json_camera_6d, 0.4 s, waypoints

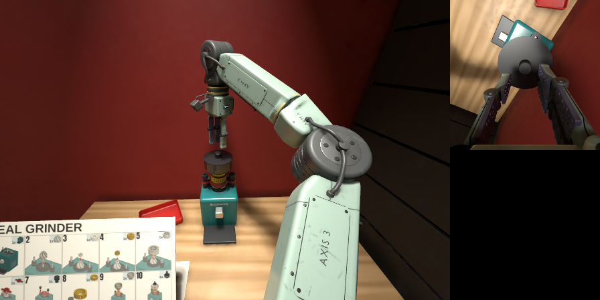R -20 -32 547, 0 88 47, -53 -40 75, 39. Base. Camera 578, 0 -88 -47
{"arm": {"position": [-0.020, -0.032, 0.547], "rotation": [-0.847, 0.253, -0.467, -0.531, -0.398, 0.748], "gripper": 0.039}, "base": [0.000, 0.000, 0.000]}

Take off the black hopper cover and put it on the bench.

{"arm": {"position": [-0.024, 0.000, 0.561], "rotation": [-0.847, 0.251, -0.468, -0.531, -0.400, 0.747], "gripper": 0.039}, "base": [0.000, 0.000, 0.000]}
